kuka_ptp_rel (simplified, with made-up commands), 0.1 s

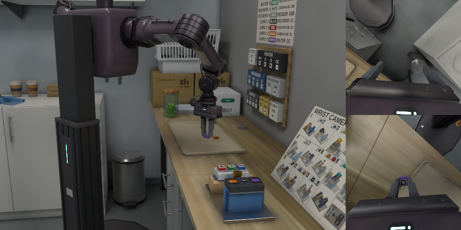R joints 79 108 -110 128 -62 -15 104, 234 -413 865, 1 1 -100, -2 100 1, 23. L joints -30 116 11 108 -64 15 121, 410 422 975, 0 0 -100, 0 100 0, 110. Torso joints 768. Base. Camera -879 -1234 1284, 72 65 -24, 67 -74 0

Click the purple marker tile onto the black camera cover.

R: PTP_REL {A1 0.01, A2 3.50, A3 0.08, A4 -1.38, A5 0.09, A6 1.23, A7 -1.97}
R: GRIP(0.3)
L: PTP_REL {A1 -0.12, A2 0.03, A3 0.03, A4 -0.04, A5 0.08, A6 -0.02, A7 0.01}
